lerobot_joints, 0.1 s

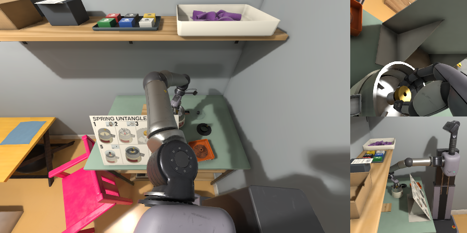R joints 117 66 -73 64 -121 96 2, 84 -575 117, 0 0 -100, 52 85 0, 20, tips 11 23 104, 21 55 105, 5 56 105, -8 36 46. Torso joints 827. Base. Head -86 52. Camera 54 -78 693, 5 -62 -78, -100 -7 0
{"j1.pos": 116.9, "j2.pos": 66.1, "j3.pos": -72.7, "j4.pos": 64.2, "j5.pos": -120.9, "j6.pos": 95.9, "j7.pos": 1.8, "grip.pos": 25, "thumb_x.pos": 11.2, "thumb_y.pos": 22.7, "thumb_z.pos": 104.3, "index_x.pos": 20.6, "index_y.pos": 54.9, "index_z.pos": 105.0, "middle_x.pos": 4.8, "middle_y.pos": 56.0, "middle_z.pos": 104.8, "ring_x.pos": -8.5, "ring_y.pos": 36.0, "ring_z.pos": 46.5, "t1.pos": 826.8, "forward.pos": 0.0, "left.pos": 0.0, "turn_left.pos": 0.0, "pan.pos": -85.8, "tilt.pos": 51.6}

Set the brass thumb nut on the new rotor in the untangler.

{"j1.pos": 122.8, "j2.pos": 64.3, "j3.pos": -80.4, "j4.pos": 78.6, "j5.pos": -100.6, "j6.pos": 90.1, "j7.pos": 20.8, "grip.pos": 6, "thumb_x.pos": 13.8, "thumb_y.pos": 36.9, "thumb_z.pos": 100.1, "index_x.pos": 18.5, "index_y.pos": 47.9, "index_z.pos": 102.9, "middle_x.pos": 4.8, "middle_y.pos": 49.0, "middle_z.pos": 102.8, "ring_x.pos": -8.5, "ring_y.pos": 36.0, "ring_z.pos": 46.4, "t1.pos": 827.0, "forward.pos": 0.0, "left.pos": 0.0, "turn_left.pos": 0.0, "pan.pos": -85.7, "tilt.pos": 51.6}
